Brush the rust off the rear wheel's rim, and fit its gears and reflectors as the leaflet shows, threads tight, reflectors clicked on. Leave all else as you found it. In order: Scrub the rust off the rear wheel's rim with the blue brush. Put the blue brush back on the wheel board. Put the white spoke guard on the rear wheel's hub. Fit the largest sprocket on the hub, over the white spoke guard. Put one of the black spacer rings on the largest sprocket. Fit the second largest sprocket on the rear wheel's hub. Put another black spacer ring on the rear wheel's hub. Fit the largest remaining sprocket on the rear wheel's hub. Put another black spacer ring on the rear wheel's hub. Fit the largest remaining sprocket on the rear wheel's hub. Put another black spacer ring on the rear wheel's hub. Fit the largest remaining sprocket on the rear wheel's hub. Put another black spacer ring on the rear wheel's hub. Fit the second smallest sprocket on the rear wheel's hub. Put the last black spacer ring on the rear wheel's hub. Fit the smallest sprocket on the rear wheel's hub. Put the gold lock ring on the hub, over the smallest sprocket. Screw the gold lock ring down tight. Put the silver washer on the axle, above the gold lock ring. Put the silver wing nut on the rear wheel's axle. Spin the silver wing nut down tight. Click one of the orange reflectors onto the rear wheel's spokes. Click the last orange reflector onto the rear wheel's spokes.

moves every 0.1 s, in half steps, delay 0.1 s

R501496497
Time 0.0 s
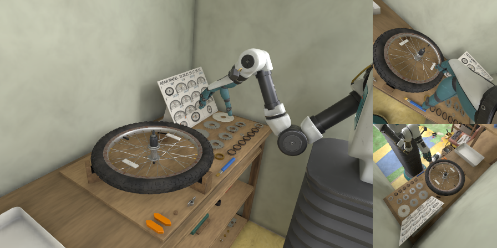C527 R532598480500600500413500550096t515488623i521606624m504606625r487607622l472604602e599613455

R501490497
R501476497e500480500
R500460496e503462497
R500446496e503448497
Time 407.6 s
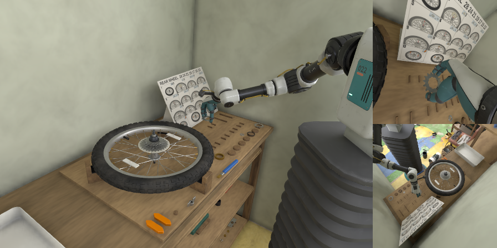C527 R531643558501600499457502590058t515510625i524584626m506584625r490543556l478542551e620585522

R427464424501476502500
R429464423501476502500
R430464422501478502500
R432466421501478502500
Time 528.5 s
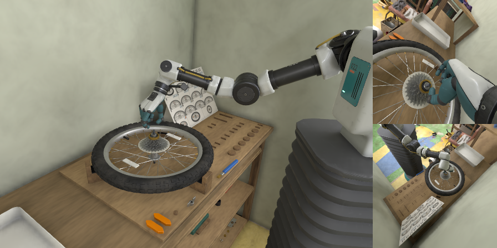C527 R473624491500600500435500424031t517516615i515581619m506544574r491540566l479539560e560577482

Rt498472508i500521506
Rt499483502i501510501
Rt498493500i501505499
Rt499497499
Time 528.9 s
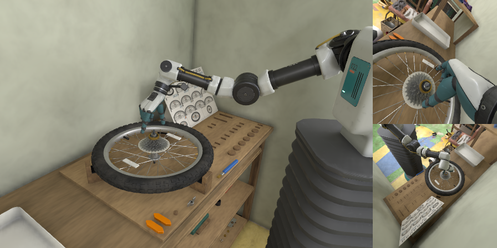C527 R473624491500600500435500424069t516489624i515603625m506544574r491540566l479539560e560577482

hold
hold
hold
B500501504
B500502512
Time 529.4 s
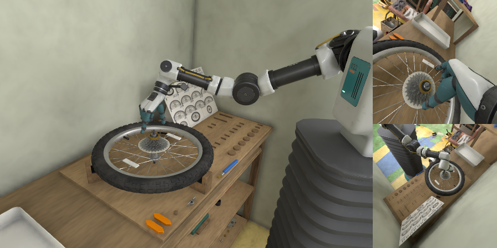C527 R472624491500600500435500424071t515487623i515603625m506544574r491540566l479539560e559577482

B500503523
B500504533
B501505542
B501506550
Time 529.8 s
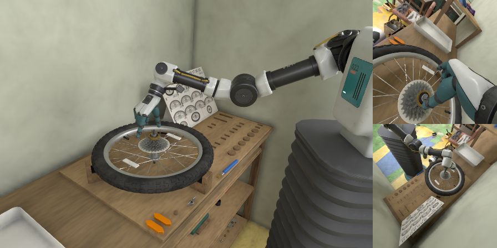C527 R467624477500600500441500419071t515487623i515603624m506544574r491540566l479539560e553577474

B500507558
B500508564
B500509570
B500510574
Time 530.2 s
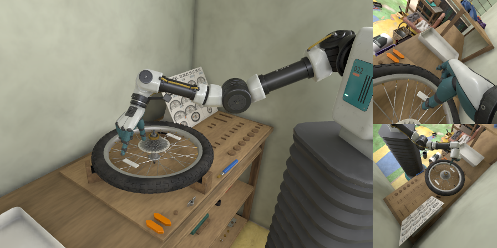C527 R458624444500600500457500410071t515487623i515603624m506544574r491540566l479539560e543577455

B501510578
B501510581
B500510581
B500510581
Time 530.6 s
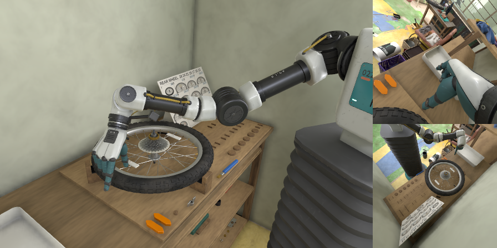C527 R455624400500600500479500402071t515487623i515604624m506544574r491541566l479539560e535577430

B500510581
B500510576
B500509572
B501508568
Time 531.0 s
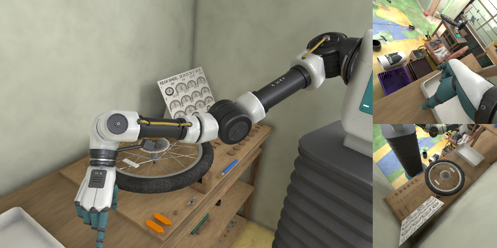C527 R463624355500600500503500400071t515487623i515604624m506544574r491541566l479539560e534577404

B501508561
B500507553
B500506546
B500504536
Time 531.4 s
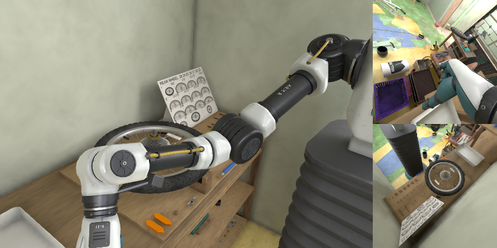C527 R476624324500600500520500402071t515487623i515604624m506544574r491541566l479539560e537577386

B500503527
B500502518
B500501508
hold
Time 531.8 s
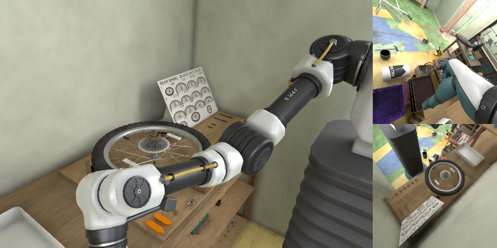C527 R483624312500600500527500404071t515487623i515604624m506544574r491541566l479539560e538577380

hold
hold
R510504521503508504500t500509502i500496501
R515510541504518506500t500517502i500488501
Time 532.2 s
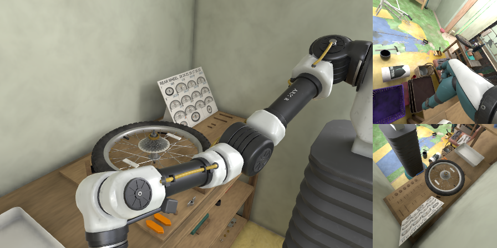C527 R483624312500600500527500404071t515488623i515604624m506544574r491541566l479539560e539580381

R522518563505526507500t500516501i500488500
R524520575507532508500t500511500i500492499
R528524582508534511500t500510499i500491499
R527524583508534511500t500513500i500487500
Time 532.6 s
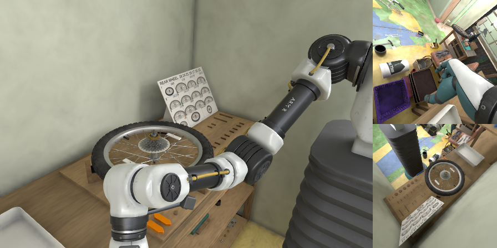C527 R486628326494600505506505400046t515505624i515590625m506544574r491541566l479539560e547598397

R527526583508536511500t500513500i500487500
R526524581508536511500t500511500i500488500
R527526583510536512500t500500499i500498500
R525526582511536510500t501508499i501490499m500500498r499500499l500500499
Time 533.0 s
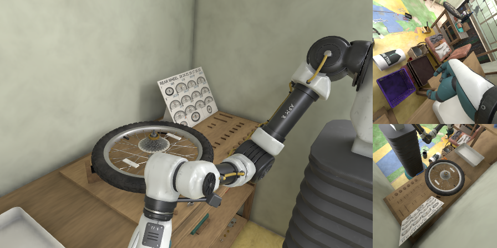C527 R491634344488599512480510403024t515520624i515574625m506544574r491541566l479539560e556609415

R525526582509536509500t500502500i500496500m500500501r499500501l501500500
R526524581508534511500m500500501r500500501
R525526582510534512500t500502500i500497500m500500501r500500501
R524526582510536512500t500514497i501486496m500500497r500500498l500500498
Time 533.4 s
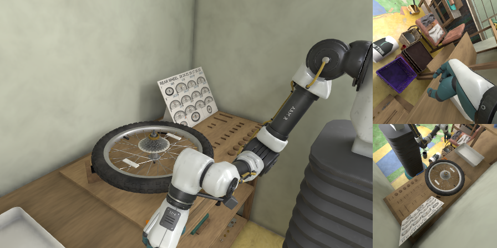C527 R496640362485596522454513412020t515522624i516570625m506543574r490540566l479539560e566613430

R524526582510536512500t500502500i500498500m500501500r500499500l500499500
R525526582510536512500t499497501i499505501m500500501
R525526582510536512500r500500501l500500501
R524526582508536511500
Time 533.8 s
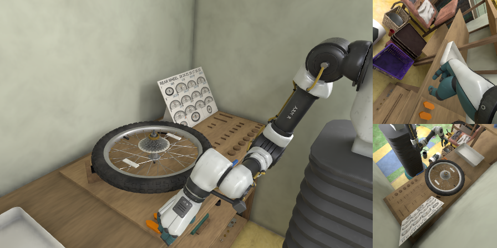C527 R501646380484593532432513428016t515525624i516568625m506544574r490540566l479538559e576614442

R524526582508536511500t500499500
R524526582510536512500
R524526580510536512500
R522526581511536510500
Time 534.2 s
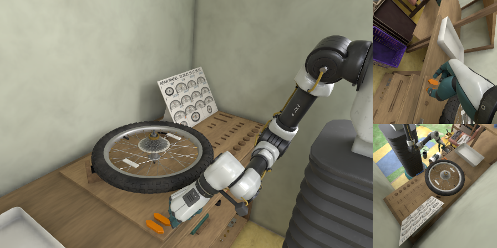C527 R506652398486590541414510449019t515523624i515570625m506543574r490540566l479539560e585613453

R522526581511536510500
R522526581510536512500
R522528581508536511500
R521526578508534511500
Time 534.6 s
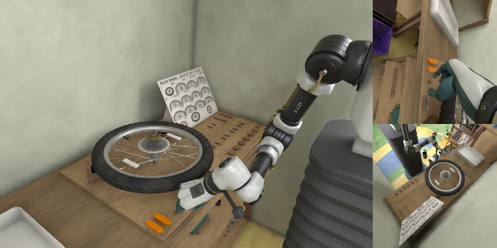C527 R511658416492587549403505474019t515523624i515570625m506543574r490540566l479539560e590609462

R517518563509528509500
R511512544506520505500
R507506522503510504500
R504502506502504501500
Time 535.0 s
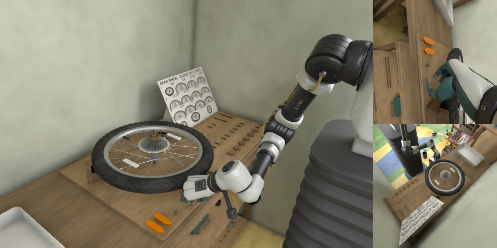C527 R514662429496584554400500493019t515523624i515570625m506543574r490540566l479539560e591607466

hold
hold
hold
hold
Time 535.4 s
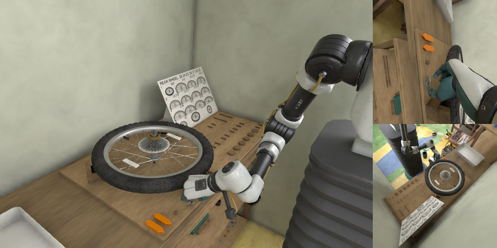C527 R514662429497584554400500493019t515523624i515570625m506543574r490540566l479539560e591607465

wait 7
R498498495
R497498492
hold
hold
hold
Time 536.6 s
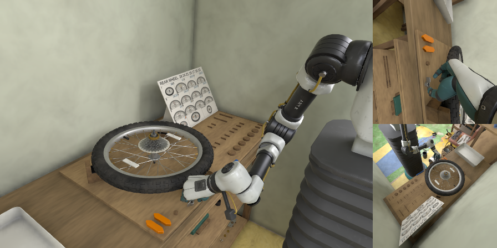C527 R514662429497584554400500493019t515523624i515570625m506543574r490540566l479539560e591608464

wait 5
R498510504500502500500
R497520510
R497522514502502501500
R498520513502502501500
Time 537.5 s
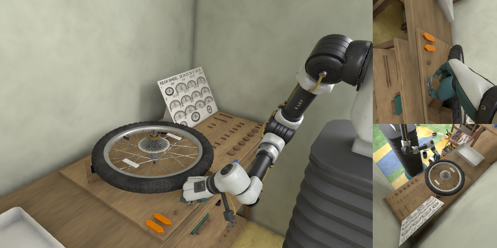C527 R513665430497584554400500494019t515523624i515570625m506543574r490540566l479539560e591608465

R499518511
R501514507
R501506503
hold
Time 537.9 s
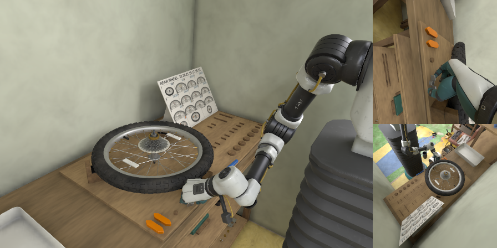C527 R513669433497584555400500495018t515523624i515570625m506543574r490540566l479539560e591608465

hold
Rt500512500i500488500
hold
Rt500512500i501487500
Rt501504498i501496498
